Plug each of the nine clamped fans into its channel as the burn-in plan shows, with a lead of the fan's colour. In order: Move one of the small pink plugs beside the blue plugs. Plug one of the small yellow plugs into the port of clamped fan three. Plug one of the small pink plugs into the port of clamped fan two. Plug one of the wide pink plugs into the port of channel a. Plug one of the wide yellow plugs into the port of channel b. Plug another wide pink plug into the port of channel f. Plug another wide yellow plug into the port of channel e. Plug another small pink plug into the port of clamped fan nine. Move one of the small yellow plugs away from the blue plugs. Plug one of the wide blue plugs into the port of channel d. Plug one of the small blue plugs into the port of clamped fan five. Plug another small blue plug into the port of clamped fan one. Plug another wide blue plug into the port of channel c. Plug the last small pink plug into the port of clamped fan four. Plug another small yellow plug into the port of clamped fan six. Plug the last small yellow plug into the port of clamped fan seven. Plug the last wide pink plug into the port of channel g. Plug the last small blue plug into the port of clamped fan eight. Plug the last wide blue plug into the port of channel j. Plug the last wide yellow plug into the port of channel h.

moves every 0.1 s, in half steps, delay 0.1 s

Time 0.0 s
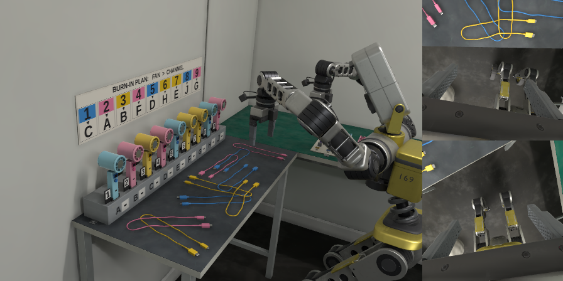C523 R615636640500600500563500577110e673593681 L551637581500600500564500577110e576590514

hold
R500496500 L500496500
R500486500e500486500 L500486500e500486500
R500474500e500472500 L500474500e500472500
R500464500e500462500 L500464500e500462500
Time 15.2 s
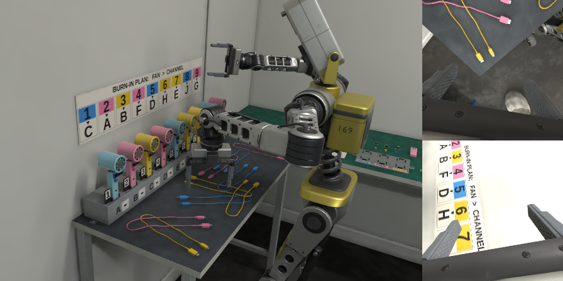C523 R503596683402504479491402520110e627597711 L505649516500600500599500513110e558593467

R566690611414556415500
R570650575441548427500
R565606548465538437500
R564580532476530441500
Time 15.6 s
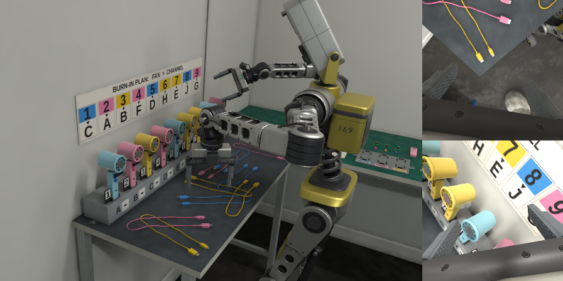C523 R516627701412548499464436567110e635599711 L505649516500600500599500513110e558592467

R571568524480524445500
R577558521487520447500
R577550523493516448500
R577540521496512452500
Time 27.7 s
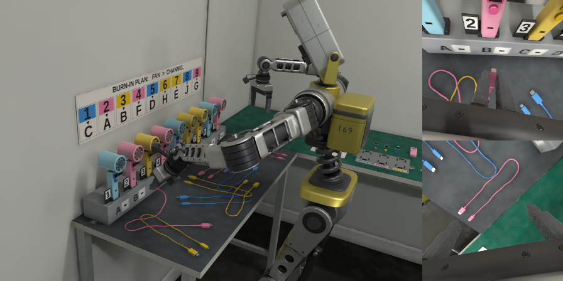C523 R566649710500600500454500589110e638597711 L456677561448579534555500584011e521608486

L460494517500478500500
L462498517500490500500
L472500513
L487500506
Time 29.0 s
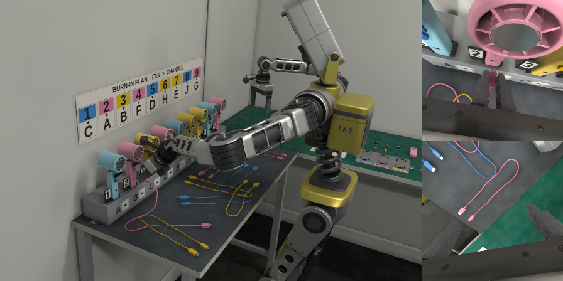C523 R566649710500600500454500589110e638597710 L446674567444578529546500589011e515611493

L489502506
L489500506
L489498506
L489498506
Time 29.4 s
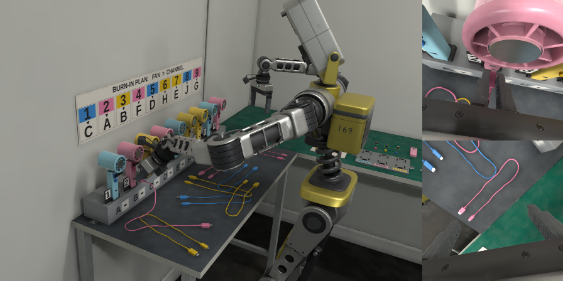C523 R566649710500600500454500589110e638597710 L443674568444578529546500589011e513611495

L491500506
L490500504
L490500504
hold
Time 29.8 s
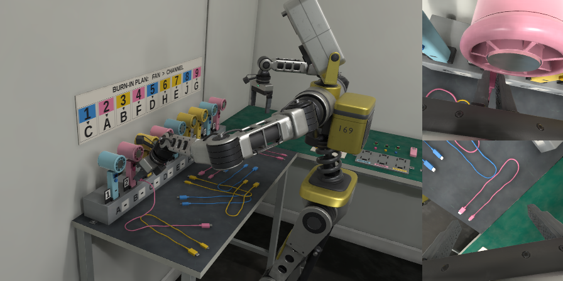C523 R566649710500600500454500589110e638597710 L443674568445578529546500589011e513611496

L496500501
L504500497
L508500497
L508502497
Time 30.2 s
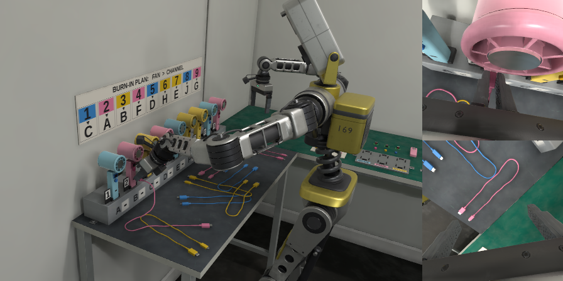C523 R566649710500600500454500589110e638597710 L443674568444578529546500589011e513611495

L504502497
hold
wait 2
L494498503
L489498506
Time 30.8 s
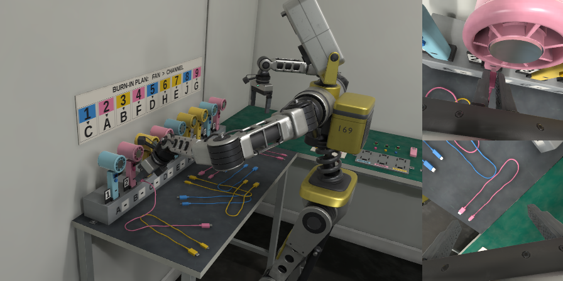C523 R566649710500600500454500589110e638597710 L444674568444578529546500589011e514611495

L487500506e490496512
L487500506
L485498507
L483500509
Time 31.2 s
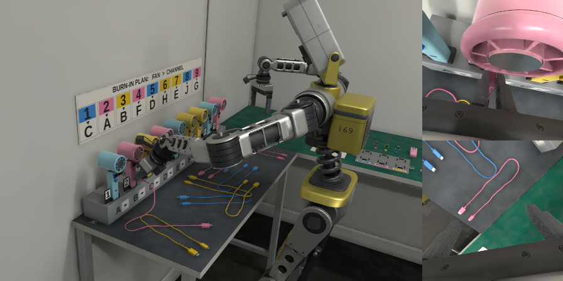C523 R566649710500600500454500589110e638597710 L443674568445578529546500589011e513611496

hold
L485500507
L490500504
L498500500
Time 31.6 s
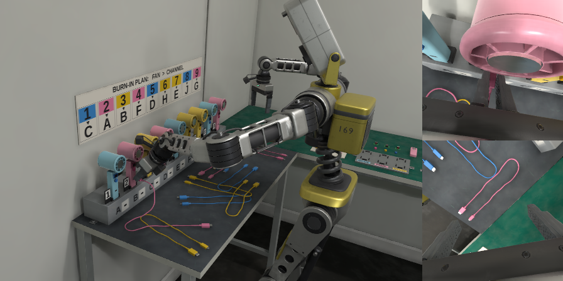C523 R566649710500600500454500589110e638597710 L443674568445579529546500589011e513611496

L504498497
L508498497
hold
hold
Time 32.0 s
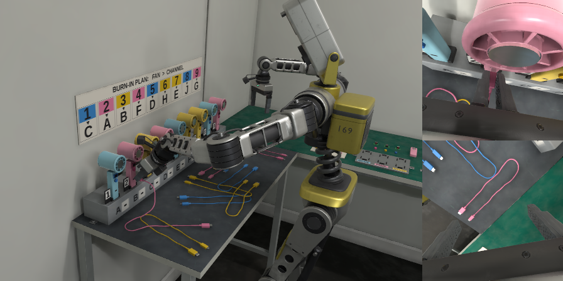C523 R566649710500600500454500589110e638597711 L444674568444577529546500589011e514610495

hold
L509502494
L521502490
L524502488
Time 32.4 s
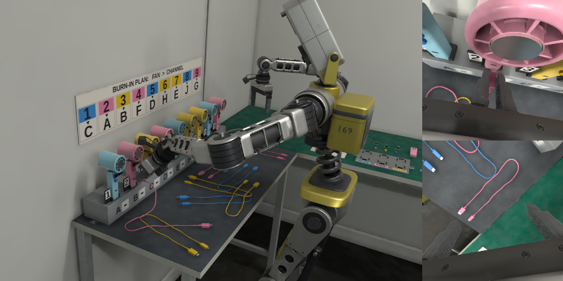C523 R566649710500600500454500589110e638597710 L446674567444577529546500589011e515610493

L526506485
L533516482
L539524481
L536524484
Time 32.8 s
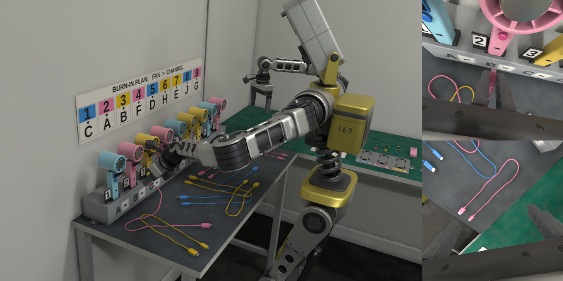C523 R566649710500600500454500589110e638597710 L453677563444577529546500589011e519609489

L528518487
L515510493
hold
hold
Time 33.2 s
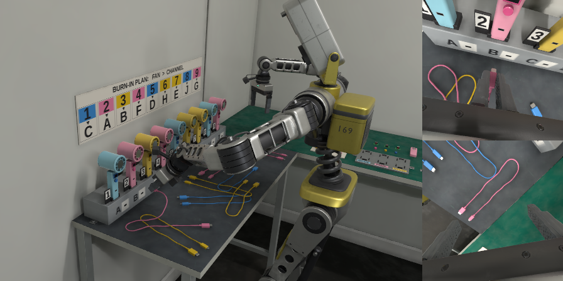C523 R566649710500600500454500589110e638597710 L457680561444578529546500589011e520609487

hold
L490490504
L481480509500500502500
L472474513501500504500
L470472513
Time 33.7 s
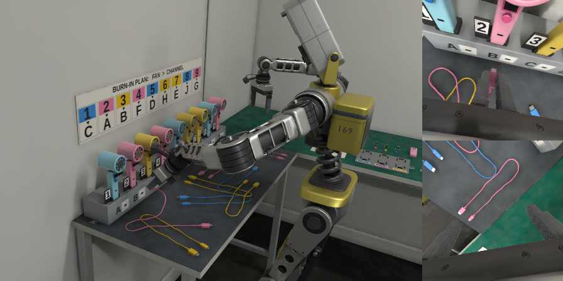C523 R566649710500600500454500589110e638597710 L454677562443577529546500589011e519609488

L472480515500500502500
L476492512
L481498509
L487500508
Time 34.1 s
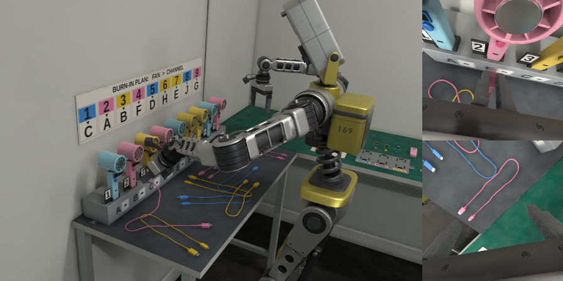C523 R566649710500600500454500589110e638597710 L448674565442576530546500589011e516610491

L487500506
L489500506
L489500504
L490500504
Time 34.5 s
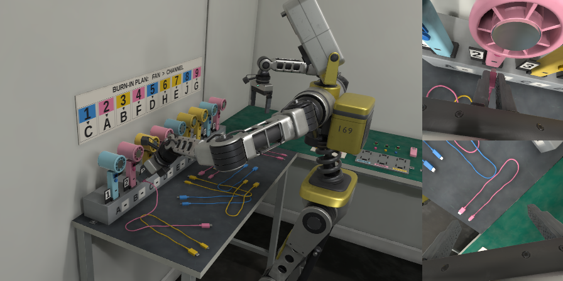C523 R566649710500600500454500589110e638597710 L446674567442576530546500589011e515611493

L491500506
L489500506
L489500506
L489500506
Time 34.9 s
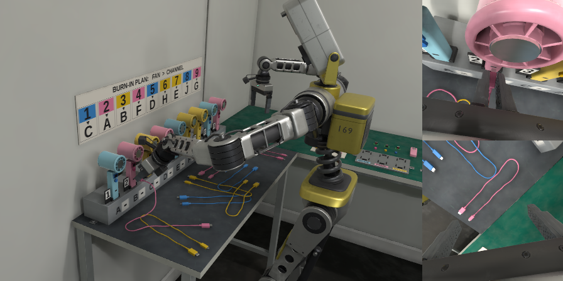C523 R566649710500600500454500589110e638597710 L443674568442576530546500589011e514611495

L490500504
L490500504e493492507
L489500504e495492505
L490500504e498500502
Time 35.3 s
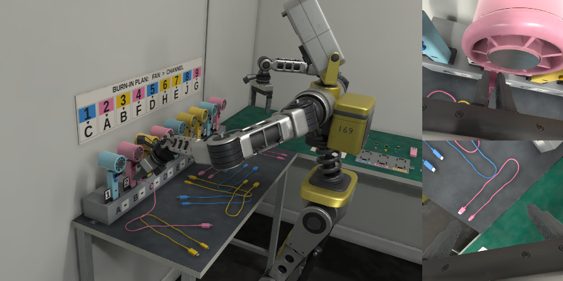C523 R566649710500600500454500589110e638597710 L443674568443577529546500589011e513610496

L496500501
L502500498
L506500497
L508500497
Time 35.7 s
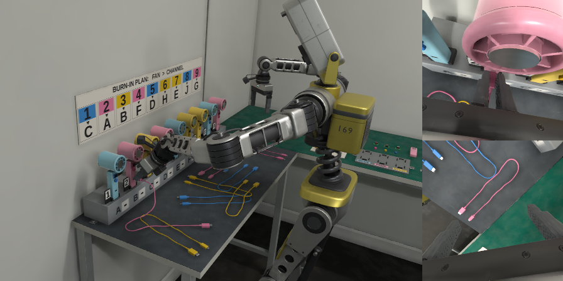C523 R566649710500600500454500589110e638597711 L443674568442576530546500589011e514610495

L505500495
hold
hold
hold
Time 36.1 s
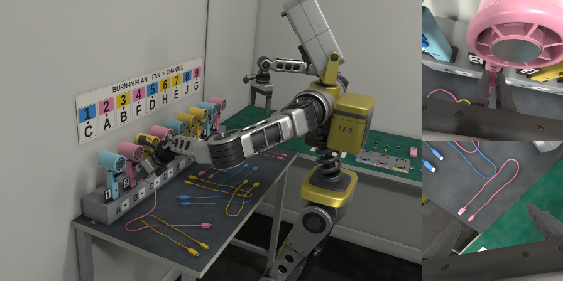C523 R566649710500600500454500589110e638597711 L444674567442576530546500589011e514610494

L495500505
L489500508
L485500507
L487500506
L483500507
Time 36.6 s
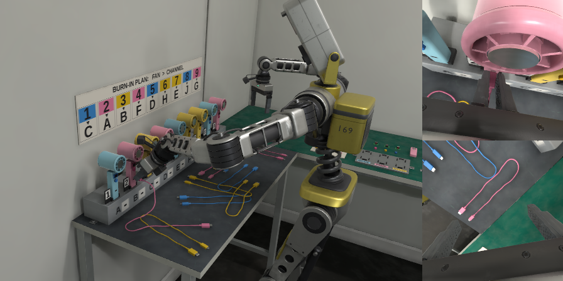C523 R566649710500600500454500589110e638597710 L443674568443577529546500589011e513611496

L483500507
L481500507
L483500507
L490500504
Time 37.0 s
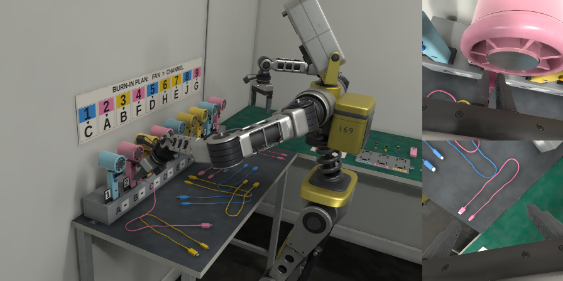C523 R566649710500600500454500589110e638597710 L443674568444577529546500589011e513611496

L498500498
L502500498
L506500497
L506500497
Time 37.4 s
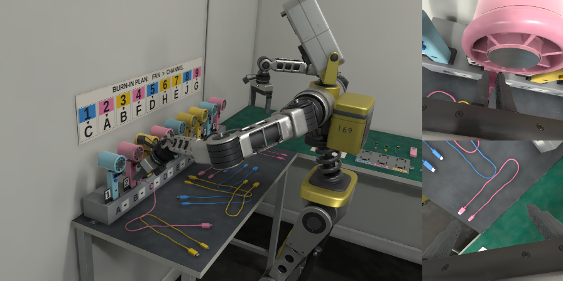C523 R566649710500600500454500589110e638597711 L443674568442576530546500589011e514611495

hold
hold
hold
L509500494
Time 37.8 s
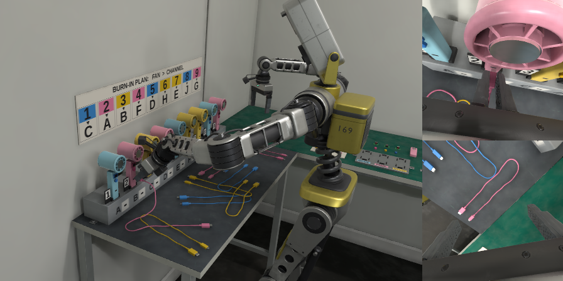C523 R566649710500600500454500589110e638597711 L443674568442576530546500589011e514610494

L519500491
L524504488
L528508485
L533518482
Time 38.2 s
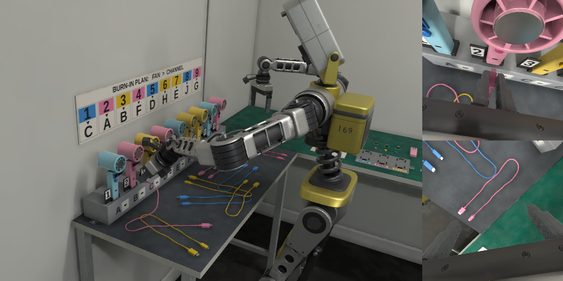C523 R566649710500600500454500589110e638597710 L449675565442576530546500589011e517610491

L539524481
L536524484
L526518487
L515510493
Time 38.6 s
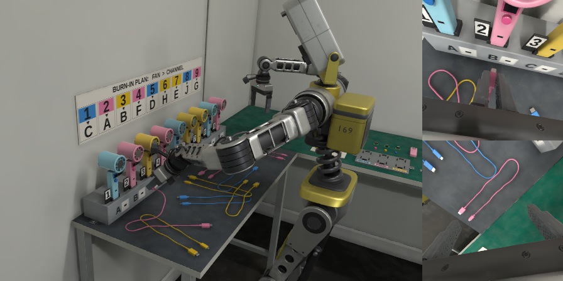C523 R566649710500600500454500589110e638597710 L456679561442576530546500589011e520610487

hold
hold
hold
L490492504
L481484509
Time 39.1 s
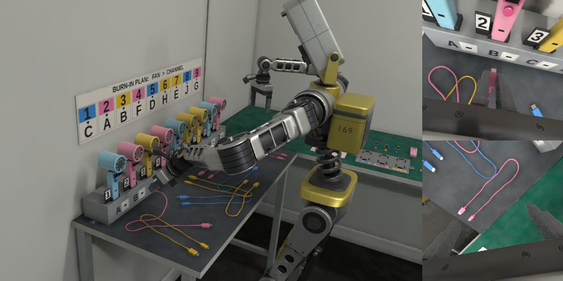C523 R566649710500600500454500589110e638597711 L456680561442576530546500589011e520609487

L474478513
L470476515
L472482515
L476492512
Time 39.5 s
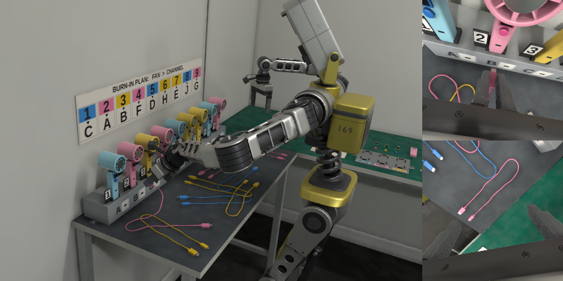C523 R566649710500600500454500589110e638597710 L451675564442576530546500589011e518610490

L481498509
L487502506
L489502504
L489500506
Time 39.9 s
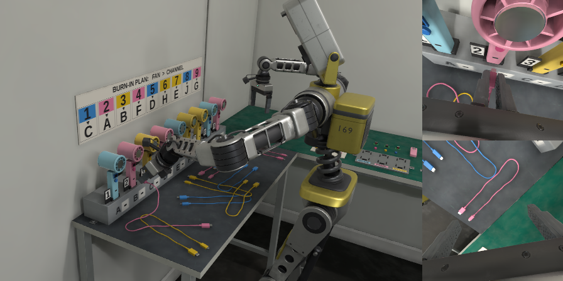C523 R566649710500600500454500589110e638597710 L447675566442576530546500589011e516611492

L489498506
L491500506
L491500506
L489500506
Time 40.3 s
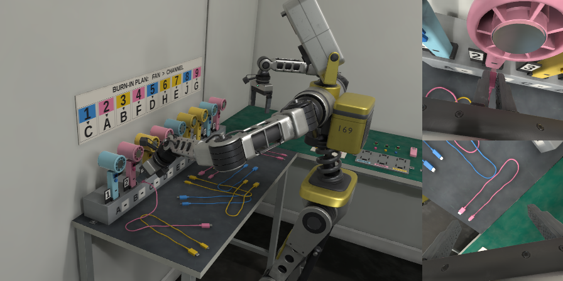C523 R566649710500600500454500589110e638597710 L444675567442576530546500589011e514611494

L489500506
L489500504
L490498504500500500500
L492498503
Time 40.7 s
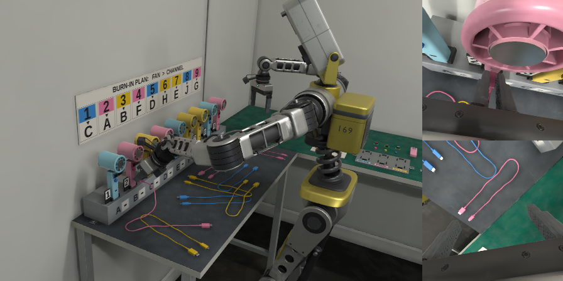C523 R566649710500600500454500589110e638597710 L442675568443577529546500589011e513612496

L492498503
hold
L500498500e500492498
L506498497
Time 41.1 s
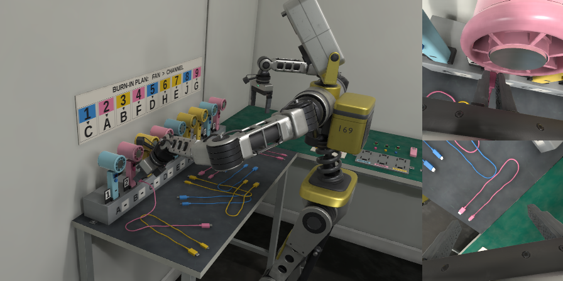C523 R566649710500600500454500589110e638597710 L442675568443577529546500589011e513611496

L510498496
L510498496
hold
L502502498
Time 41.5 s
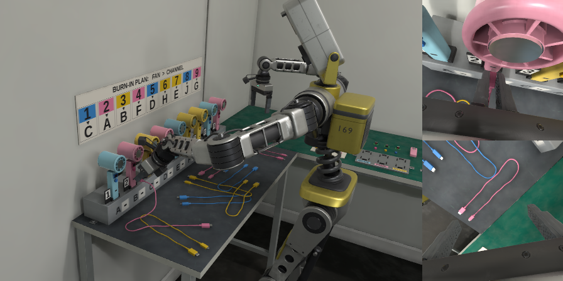C523 R566649710500600500454500589110e638597711 L444674568442576530546500589011e514611495

hold
hold
L494500503
L489500506
L485500507
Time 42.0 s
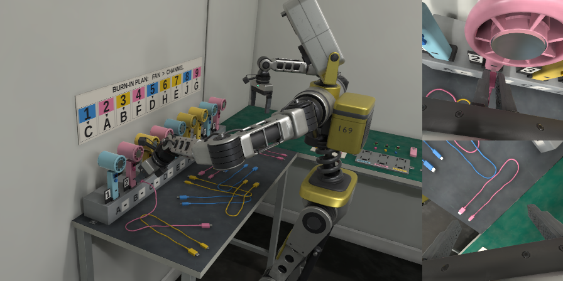C523 R566649710500600500454500589110e638597710 L443675568443576530546500589011e513611495

L487498506
L487498506
L487498506
L489498506
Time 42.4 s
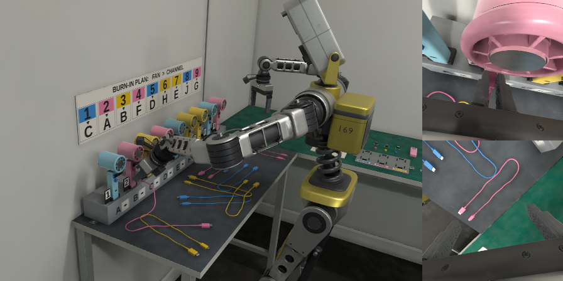C523 R566649710500600500454500589110e638597710 L442675568443577529546500589011e513611496

L491498506502500502500
L496498503
L504498499
L510498496
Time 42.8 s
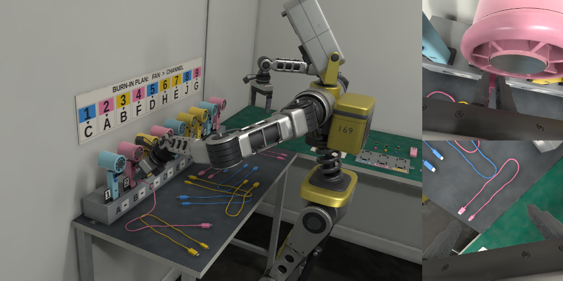C523 R566649710500600500454500589110e638597710 L442675568443577529546500589011e513611496

L513498496
hold
L502500498
hold
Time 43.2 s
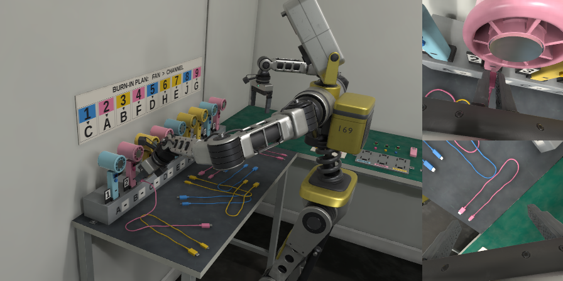C523 R566649710500600500454500589110e638597710 L444674568443576530546500589011e514611494

hold
L509500494
L519500491
L524500488
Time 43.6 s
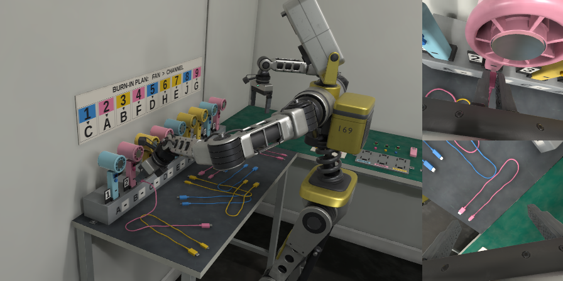C523 R566649710500600500454500589110e638597710 L444674567443577530546500589011e514610494

L526504485
L533516482
L539524481
L536524484
